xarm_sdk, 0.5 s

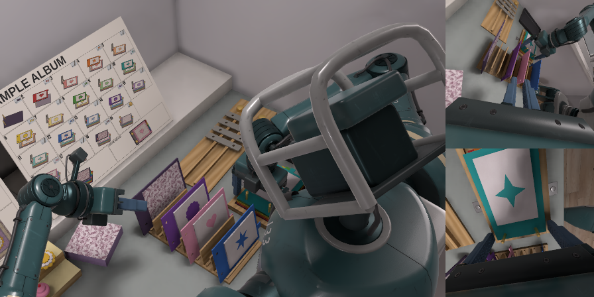R 346 -214 45, 1 0 -100, -99 -11 -1, 110. L 447 52 184, -25 -75 -61, -82 -16 54, 14. Base. Camera -147 456 1037, 48 -53 -70, -74 -67 0
right.set_servo_cartesian([346.3, -214.4, 44.6, -179.6, 0.0, -83.7])
right.set_gripper_position(850)
left.set_servo_cartesian([447.5, 52.1, 183.9, 138.2, -35.6, -51.6])
left.set_gripper_position(105)
base.move(0.0, 0.0, 0.0)

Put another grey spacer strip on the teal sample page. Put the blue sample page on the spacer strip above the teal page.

right.set_servo_cartesian([395.7, -239.0, 87.9, -179.5, 0.0, -83.1])
left.set_servo_cartesian([447.2, 52.1, 184.1, 138.2, -35.6, -51.6])
